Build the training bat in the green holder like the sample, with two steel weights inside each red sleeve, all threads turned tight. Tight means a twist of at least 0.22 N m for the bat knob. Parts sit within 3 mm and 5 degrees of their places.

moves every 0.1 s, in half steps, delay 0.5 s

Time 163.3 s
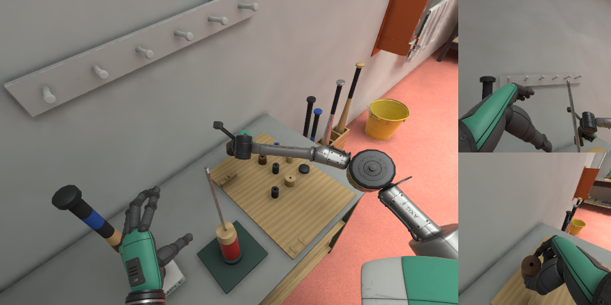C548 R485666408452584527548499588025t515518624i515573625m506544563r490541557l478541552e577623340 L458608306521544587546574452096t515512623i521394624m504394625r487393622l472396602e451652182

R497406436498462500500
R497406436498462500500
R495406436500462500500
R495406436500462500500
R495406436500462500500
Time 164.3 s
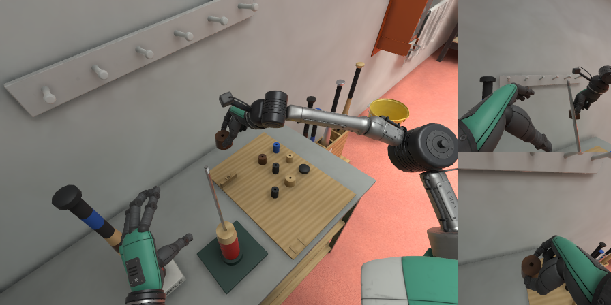C548 R483619374447584491483500598026t515518624i515573625m506545563r490542556l478542551e592608338 L458608306521544587546574452096t515512623i521394624m504394625r487393622l472396602e451652182

R494416426500466500500
R494426416500474500500
R495440410500482502500
R497460419500490502500
R498478441
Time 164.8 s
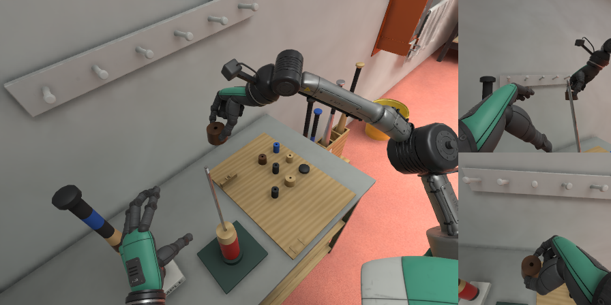C548 R482595356453584473451500587026t515518624i515573625m506545563r490542556l478542551e585602331 L458608306520544587546574452096t515512623i521394624m504394625r487393622l472396602e451652182

R499488468
R500496486
hold
hold
R500498500
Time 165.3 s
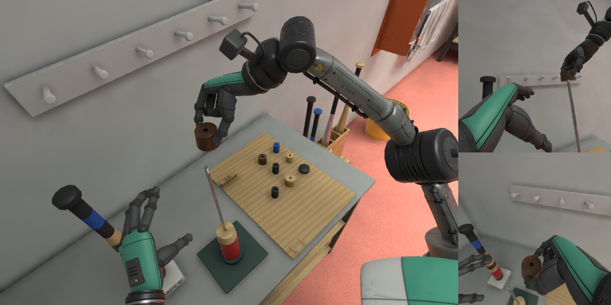C548 R481580335458584466436500577026t515518624i515573625m506545563r490542556l478542551e580597323 L458608306521544587546574452096t515512623i521394624m504394625r487393622l472396602e451652182

hold
hold
hold
R501500480
R500500462
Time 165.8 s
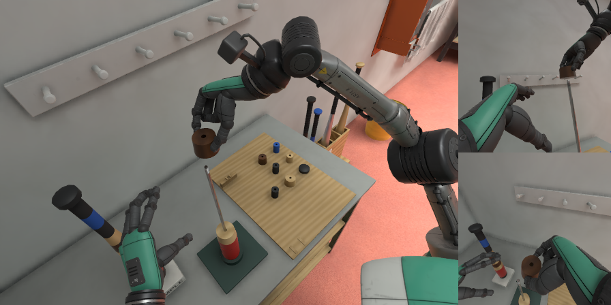C548 R480579332458584465436500577026t515518624i515573625m506545563r490542556l478542551e580596322 L458608306521544587546574452096t515512623i521394624m504394625r487393622l472396602e451652182

R500498451
R499498460
R500504474
R500508490
R502512500
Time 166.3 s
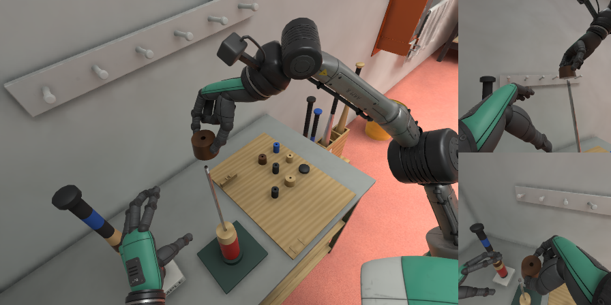C548 R480579329458584465436500577026t515518624i515573625m506545563r490542556l478542551e581596322 L458608306521544587546574452096t515512623i521394624m504394625r487393622l472396602e451652182

R502514502
R502514500
R500512498
R500508500
hold
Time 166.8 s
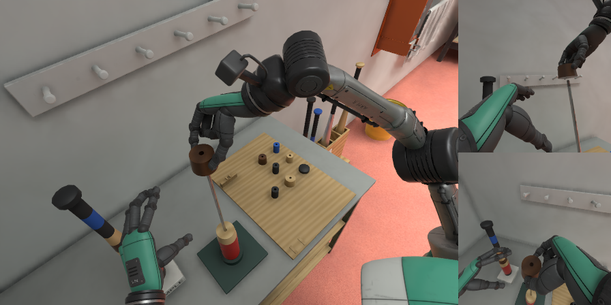C548 R480581323458584465436500577026t515518624i515573625m506545563r490542556l478542551e582595323 L458608306521544587546574452096t515512623i521394624m504394625r487393622l472396602e451652182

R502500500
hold
R502502498
R500520500e511502506
R500542500
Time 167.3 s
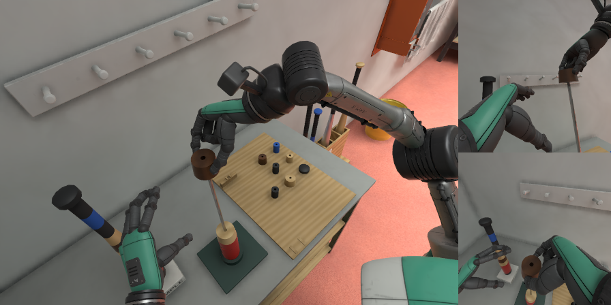C548 R480583323458584465437500577026t515518624i515573625m506545563r490542556l478542551e584597325 L458608306521544587546574452096t515512623i521394624m504394625r487393622l472396602e451652182

R500570502
R502588502
R502602502
R502604500
R502604498
R500604500e525530526
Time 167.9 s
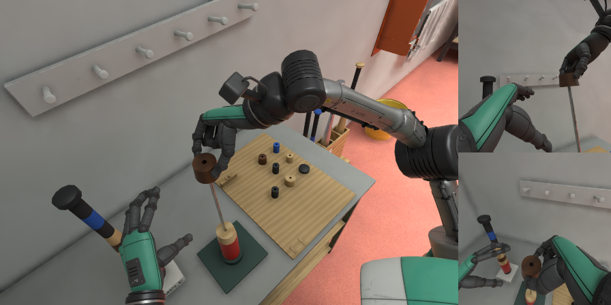C548 R480589323458584466437500577026t515518624i515573625m506545563r490542556l478542551e587599328 L458608306521544587546574452096t515512623i521394624m504394625r487393622l472396602e451653182

R500604500e522528523
R502604500e518532523
R502604500e514532522
R500602500e507532519
R500594500500498500500e507528515
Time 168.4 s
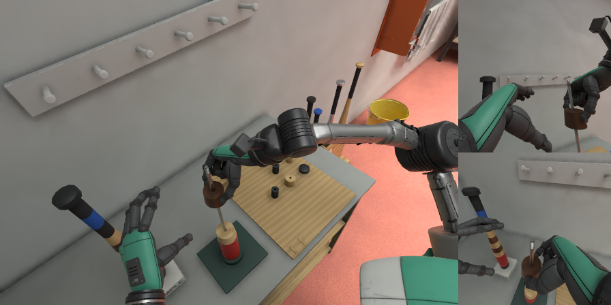C548 R480615323458584466437500577026t515518624i515573625m506545563r490542556l478542551e595608338 L458608306521544587546574452096t515512623i521394624m504394625r487393622l472396602e451653182

R500584500
R500558500
R502534500
R502514500
hold
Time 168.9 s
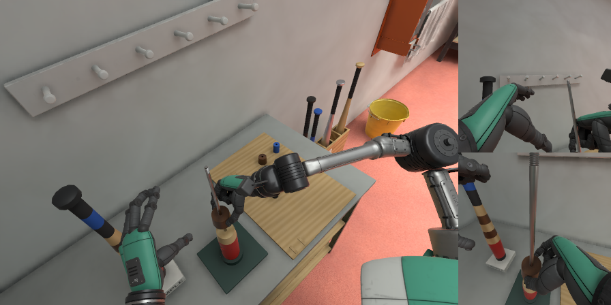C548 R479642323458584466437500577026t515518624i515573625m506545563r490542556l478542551e598616343 L458608306520544587546574452096t515512623i521394624m504394625r487393622l472396602e451652182

R500502500
hold
Rt500513498i501486498r500501500
Rt500505499i500495499
R500500500t500499500i500501500r500499500
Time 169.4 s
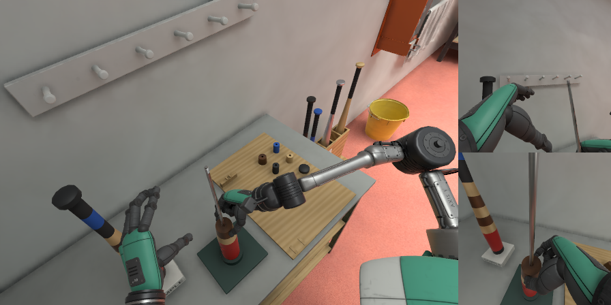C548 R480653324458584465436499577026t515518624i515573625m506545563r490542556l478542551e599619344 L459608306521544587546574452096t515512623i521394624m504394625r487393622l472396602e451652182

R500498500t500499500r500499500
R502496502t500498500i501502500
R516490512t500498500i500502500
R533484527t500495500i500506500m500499502r500500501l500499501
R555482548500502500500t500493500i500509500m500499505r500498503l501497503 L502498500
R569486561500506500500i500507500m500498507r500499506l500499503e578514505
R575502571500510500500m500499507r500499504l501499505e582520503
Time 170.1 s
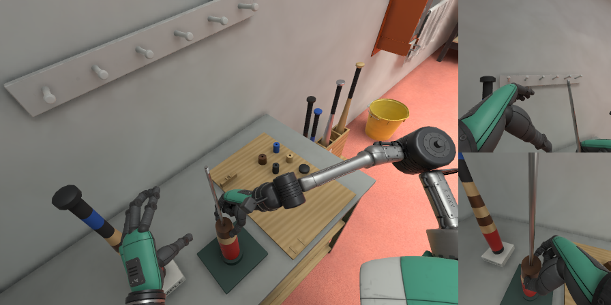C548 R480653324458584465436500577029t515516624i515575625m506545563r490542556l478542551e599619344 L458608306521544587546574452096t515512623i521394624m504394625r487393622l472396602e451653182

R573522571500514500500m500500505e575526500
R566544570500520498500m500501503r500500502l500500503
R560552569500524500500m500500502l500500502
R558556569500524500500r500500502
R558558569500524500500m500500501r500500502l500500501
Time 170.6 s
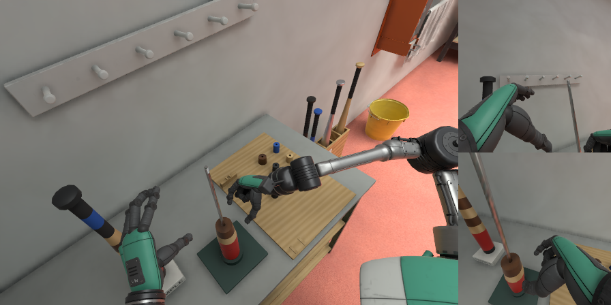C548 R493650336456584467439499579040t515509624i515584625m506543570r490540561l478540555e614622345 L458608306521544587546574452096t515512623i521394624m504394625r487393622l472396602e451652182

R558558567500524498500r500500502l500500501
R558556567500524500500r500500502
R558556567500524500500l501499501e544528485
R558556569500524500500e540524485
R558556569500524500500
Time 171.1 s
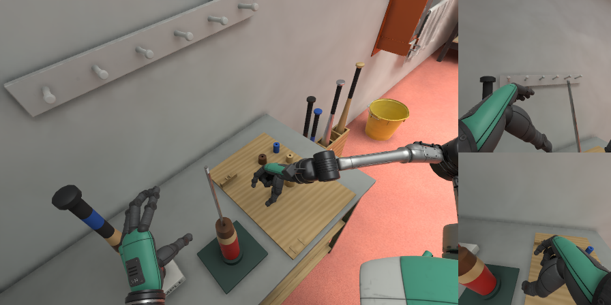C548 R509664354451584476456500590041t515508624i515585625m506543574r490540564l478540558e630632345 L458608306521544587546574452096t515512623i521394624m504394625r487393622l472396602e451652182

R558556569500524500500
R559554571500520498500
R556548570500514500500
R548536559502508500500
R536524543502504500500
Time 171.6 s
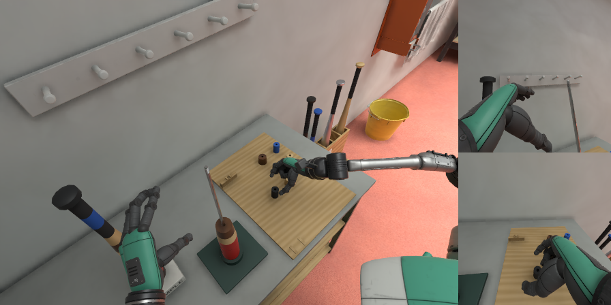C548 R524678373447583486475500597041t515508624i515585625m506544574r490540566l479539560e641639341 L458608306521544587546574452096t515512623i521394624m504394625r487393622l472396602e451652182

R520512525
R508506511
hold
hold
hold
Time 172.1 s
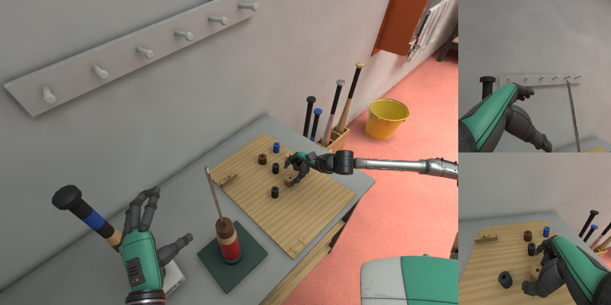C548 R538690389446584493486500599041t515508624i515585625m506544574r490540566l479539560e648645338 L459608306520544587546574452096t515512623i521394624m504394625r487393622l472396602e451652182

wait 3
R502518498t500503500i500498500
R502536498t500505500i500495500
R502544498t500505500
R502538498t500504500i500495500
R502530498t500504500i500495500
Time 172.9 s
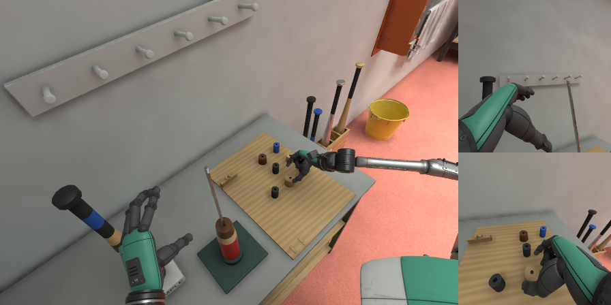C548 R539690390446584493487500599041t515508624i515585625m506544574r490540566l479539560e648645337 L458608306521544587546574452096t515512623i521394624m504394625r487393622l472396602e451652182

R500522498i500495500
R500512498t500504500i500495500
Rt500504500i500495500
Rt500504500i500495500
Rt500504500i500494500
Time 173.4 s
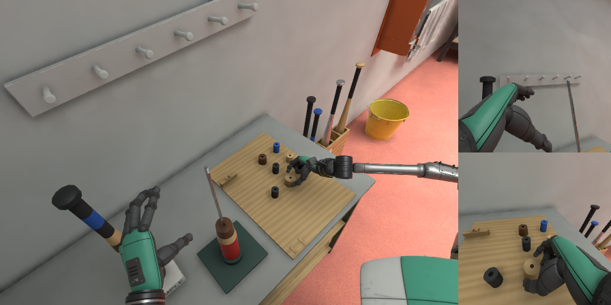C548 R539700389446584493486500599031t515515624i515578626m506544574r490540566l479539560e648647338 L458608306521544587546574452096t515512623i521394624m504394625r487393622l472396602e451652182

Rt500502500i500496499
Rt500509499i501491498m500500498r500500498l500500498
Rt501516497i502485496m500500497r500500497l500500497
Rt501518496i502484496m500500497l501500497
Rt501518496i502482496m500500497r500500497l501501497
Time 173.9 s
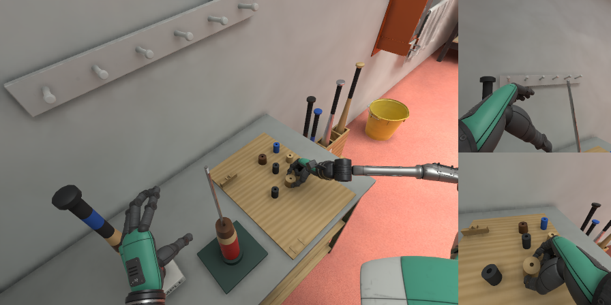C548 R539701389446584493487500599024t515519624i515572626m506544574r490540566l479539560e647647338 L458608306520544587546574452096t515512623i521394624m504394625r487393622l472396602e451652182

Rm500500497r500500497
R500496500m500500497l500500498
R500476500i502482495m500500497r499500497l500500498
R500450500
R495420495500498500500m500500497r500501497l500501498e506482497
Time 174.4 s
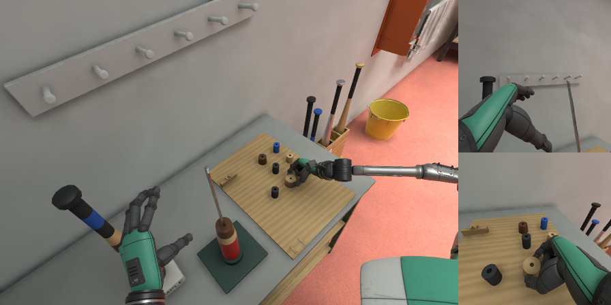C548 R539701389446584493487500599021t515521624i515571625m506544571r491540562l479539556e647647338 L458608306520544587546574452096t515512623i521394624m504394625r487393622l472396602e451652182

R488402490500496500500e498474500
R479392481500494500500t502517496m500500497l500501498
R469394475500490498500m500501498r499501499
R460400466500486498500
R453402463500486500500
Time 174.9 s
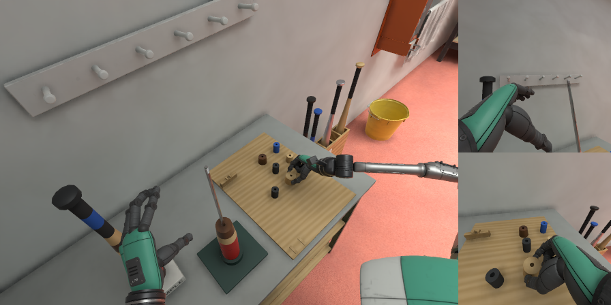C548 R539692389446584493486500599022t515520624i515570625m506544566r490540558l479540553e648645337 L458608306521544587546574452096t515512623i521394624m504394625r487393622l472396602e451652182

R451404460500486500500r500502499l500501500
R451406460500484500500e460456513
R453406459500484500500e459450509
R453406459500486500500e455456510
R451406460500486500500e453458508
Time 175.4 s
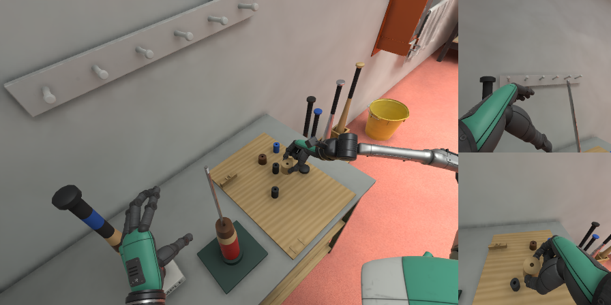C548 R530666382447584488477500597022t515520624i515570625m506545563r490541557l478541551e643638340 L458608306520544587546574452096t515512623i521394624m504394625r487393622l472396602e451652182

R451406460500484500500e448454505
R451406460500484500500e445452501
R451404460500484500500e443452497
R449406460500484502500
R451406460500486502500
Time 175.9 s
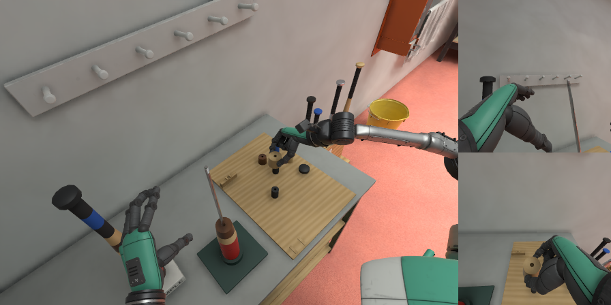C548 R517641371449584481465500594022t515520624i515570625m506545563r490543556l478542551e632627343 L458608306520544587546574452096t515512623i521394624m504394625r487393622l472396602e451652182

R451406460500486500500
R450404458500486500500
R448406458500484500500
R448406458500484502500
R450408456500486502500
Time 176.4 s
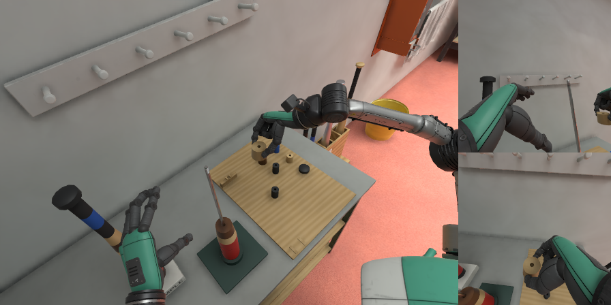C548 R505617360452584474452500588022t515520624i515570625m506545563r490543556l478542551e617615342 L458608306520544587546574452096t515512623i521394624m504394625r487393622l472396602e451652182

R449412448500488500500
R449424436500490500500
R451438425
R463460435500498502500
R477476449500498502500e478480467
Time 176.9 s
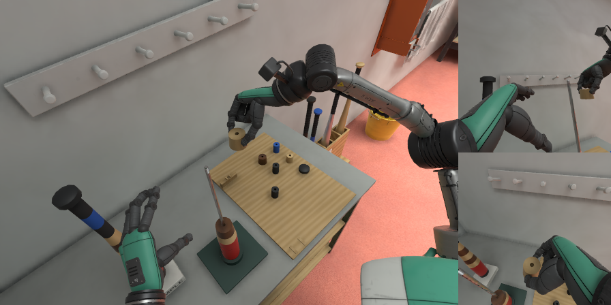C548 R492593349456584468441500580022t515520624i515570625m506545563r490543556l478542551e596604335 L458608306520544587546574452096t515512623i521394624m504394625r487393622l472396602e451652182

R489490471
R496494487
hold
hold
hold
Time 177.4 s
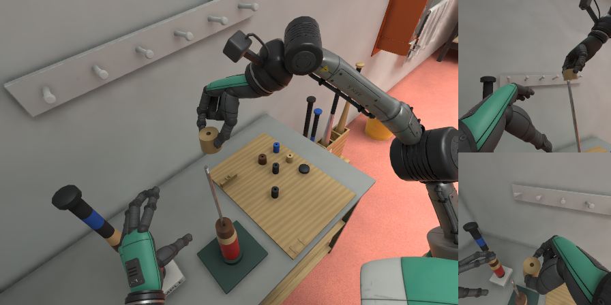C548 R481580333458584465436500577022t515520624i515570625m506545563r490543556l478542551e581596323 L458608306521544587546574452096t515512623i521394624m504394625r487393622l472396602e451652182

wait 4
R499498480
R498498464
R497496456
R498498464
R498504476
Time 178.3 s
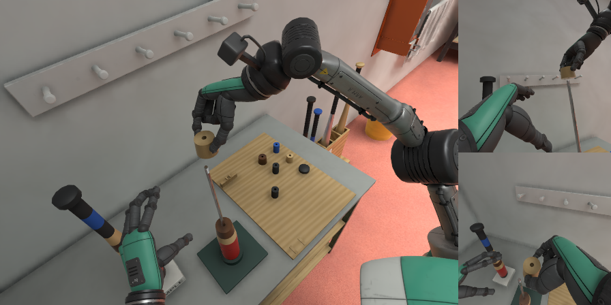C548 R480579331458584465436500577022t515520624i515570625m506545563r490543556l478542551e581595321 L458608306521544587546574452096t515512623i521394624m504394625r487393622l472396602e451652182

R500510490
R500512500
R500512502
R502514500
R502514500
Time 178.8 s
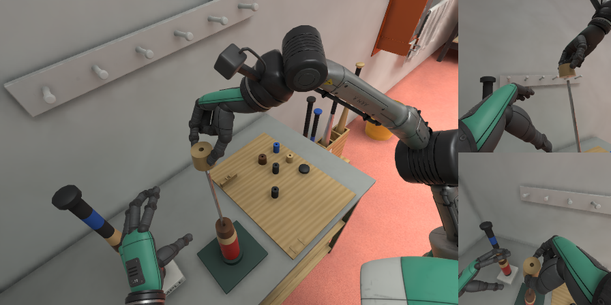C548 R479579323458584465436500577022t515520624i515570625m506545563r490543556l478542551e582594320 L458608306521544587546574452096t515512623i521394624m504394625r487393622l472396602e451652182

hold
R500502500
hold
hold
hold
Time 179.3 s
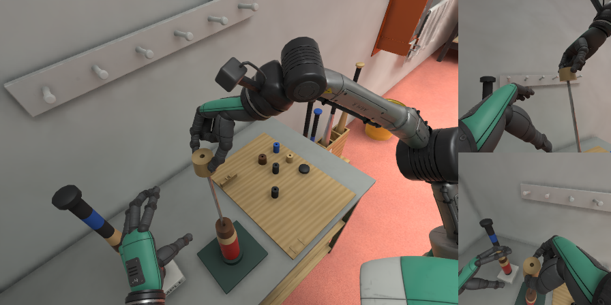C548 R479583322458584465436500577022t515520624i515570625m506545563r490543556l478542551e584595323 L458608306521544587546574452096t515512623i521394624m504394625r487393622l472396602e451652182

R502520500
R502546500
R502576502
R502594502
R502606502e537528538
R502608500
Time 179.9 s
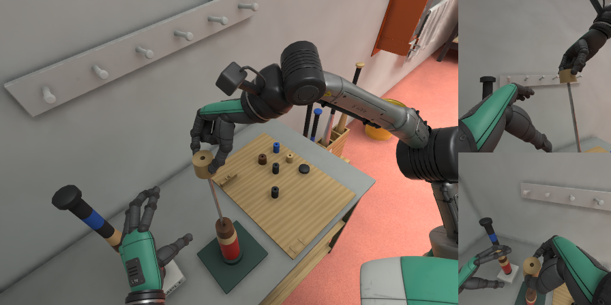C548 R479584322458584465436500577022t515520624i515570625m506545563r490543556l478542551e585595324 L458608306521544587546574452096t515512623i521394624m504394625r487393622l472396602e451652182

R502608500
R502608500
R502606500
R502606500e516528522
R502598500e511524516
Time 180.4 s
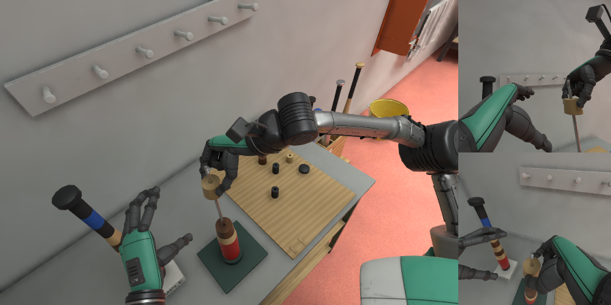C548 R479608323458584465436500577022t515520624i515570625m506545563r490543556l478542551e594602333 L458608306521544587546574452096t515512623i521394624m504394625r487393622l472396602e451652182

R502586500e511522514
R502562500e504520512
R502538500e503510506
R502518500
hold
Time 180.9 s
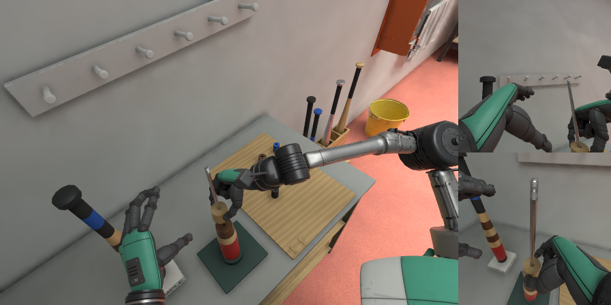C548 R479635323458584465436500577022t515520624i515570625m506545563r490543556l478542551e598610340 L458608306521544587546574452096t515512623i521394624m504394625r487393622l472396602e451652182

hold
hold
R500502500t501513498i502487497
R500500498t500505499i500496499
Rt500499500i500501500
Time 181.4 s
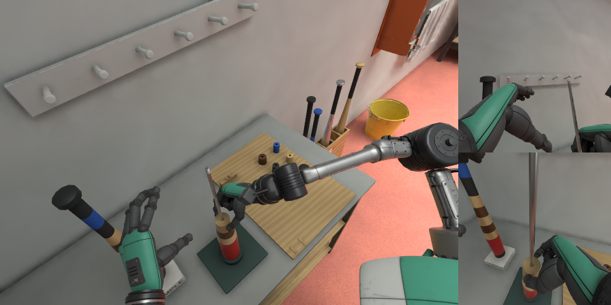C548 R480644323458584466436499577022t516520624i515570625m506545563r490543556l478542551e599613341 L458608306521544587546574452096t515512623i521394624m504394625r487393622l472396602e451653182

R502498502t500499500i500501500
R516490513t500498500i500501500
R536484531t500498500i500501500
R556480554500504500500t500495500i500506500m500500502r500499501l500499501
R567488572500508500500t499493500i500509500m500499505r500500503l500500503
R561508585500514500500t499495500m500500506r500499504l500499504e566522507
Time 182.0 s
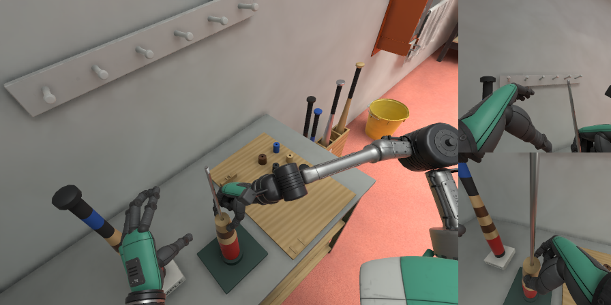C548 R480645323458584466436500577025t516519624i515572626m506545563r490543556l478542551e599613341 L458608306521544587546574452096t515512623i521394624m504394625r487393622l472396602e451653182

R548532591500522500500m500500506r500497504l501498506e552522506
R534546592500528500500m500500505r500498505e535520504
R527556591500530500500m500499504r500500504l500500502
R523560591500532500500r500501503l500500502
R523560591500532500500m500500502r500500502
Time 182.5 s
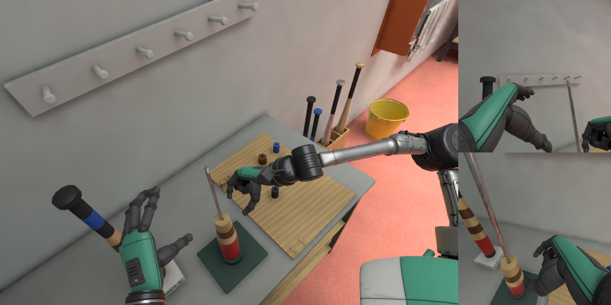C548 R493643338456584468441500580035t515512624i515581626m506544568r490542559l478541554e613617344 L459608306521544587546574452096t515512623i521394624m504394625r487393622l472396602e451652182

R523560591500532500500
R523558589500532500500r500499501l501499501
R523560589500532500500
R523560591500532500500e493512505
R523560591500532500500
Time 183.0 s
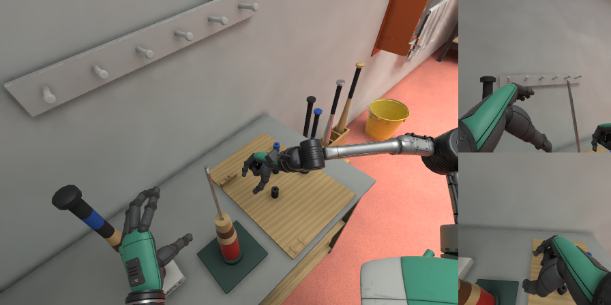C548 R500657362449584480463500593036t515511624i515582625m506543574r490541565l478540559e620624345 L458608306520544587546574452096t515512623i521394624m504394625r487393622l472396602e451652182

R523558591502532500500
R523560591502530500500
R521558592500528500500
R522554594500524500500
R522550594500518500500
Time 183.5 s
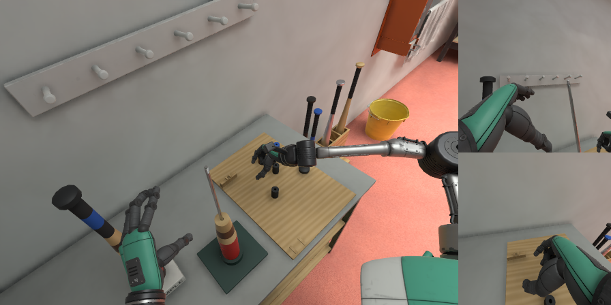C548 R506672386445584494490501600036t515511624i515582625m506544574r490540566l479539560e619628347 L458608306520544587546574452096t515512623i521394624m504394625r487393622l472396602e451652182

R519538578502510500500
R516526558
R508512533
R502504514
R500500502500500500500
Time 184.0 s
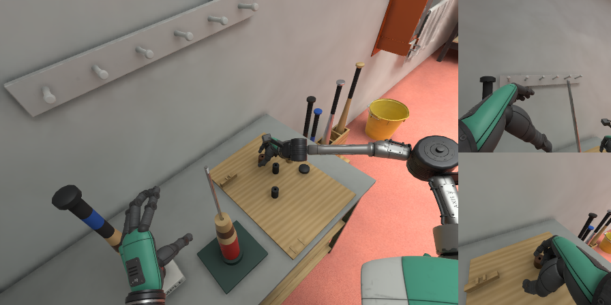C548 R512687411446584506513501599036t515511624i515582625m506544574r490540566l479539560e613634349 L458608306520544587546574452096t515512623i521394624m504394625r487393622l472396602e451652182

hold
hold
hold
hold
R502516498t500505500i500495500
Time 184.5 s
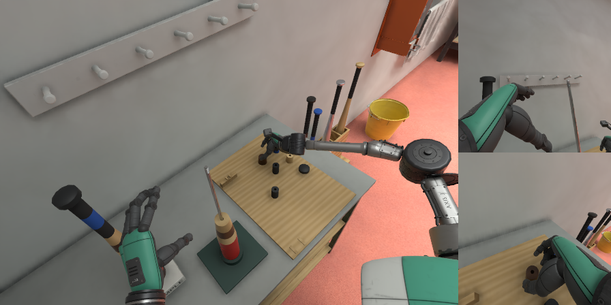C548 R514690419446584508514500599036t515511624i515582625m506544574r490540566l479539560e611637350 L458608306520544587546574452096t515512623i521394624m504394625r487393622l472396602e451652182

R504534497
R504542497t500505500i500495500e494510503
R502536498t500504500i500495500e496504501
R499528496t500504500i500495500e498506500
R502520498i500495500
Rt500504500i500495500
Rt500504500i500494500
Rt500504500i500494500
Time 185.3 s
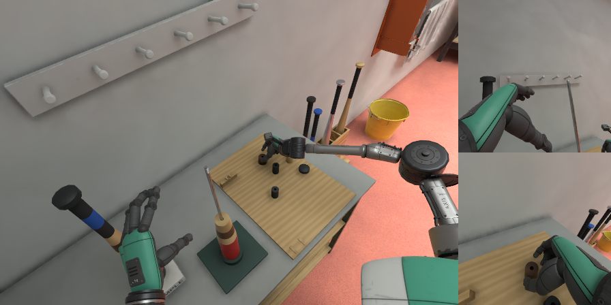C548 R515697419446584508514500599028t515516624i515576626m506544574r490540566l479539560e611639350 L458608306520544587546574452096t515512623i521394624m504394625r487393622l472396602e451652182

Rt500504500i500497500
R500500500i500495499m500500499l500500499
R500500500t501510498i502489497m500500497r500501498l500500498
Rt501516496i502483495r500500497l501500497
Rt501517496i502483495m500500497r500500497
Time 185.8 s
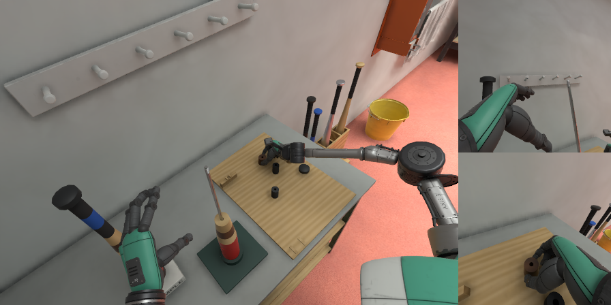C548 R515700418446584508514500599019t515522624i515568626m506544574r490540566l479539560e610640350 L458608306521544587546574452096t515512623i521394624m504394625r487393622l472396602e451652182

Rt501518496i502482495m500500497r500500497l501501497
Rm500500497r500500497
R500496500m500500497r500500497l500500498
R500474500m500500497r500500497l500500498
R500446498
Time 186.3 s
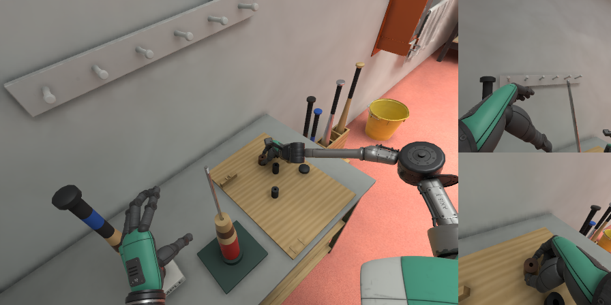C548 R515701418446584508514500599017t515523624i515567625m507544571r490540563l479539557e610640350 L458608306521544587546574452096t515512623i521394624m504394625r487393622l472396602e451652182

R496414490500498500500m500500497r500501498l500501498
R493396481500494500500
R486388466500488500500m500500497r499501498l500501498
R480392455500484500500e513462492
R476400443500480500500e508460488
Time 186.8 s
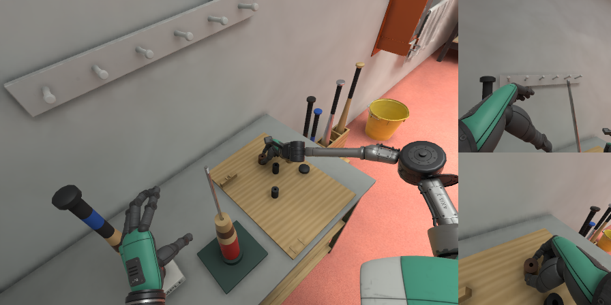C548 R515696418446584508514500599017t515523624i515566626m507544567r490540559l479540554e611638350 L458608306521544587546574452096t515512623i521394624m504394625r487393622l472396602e451652182

R473404438500478500500m500501499r500502499l500501499
R473408434500478498500
R471404434500478500500
R471406434500478500500
R472408432500476500500
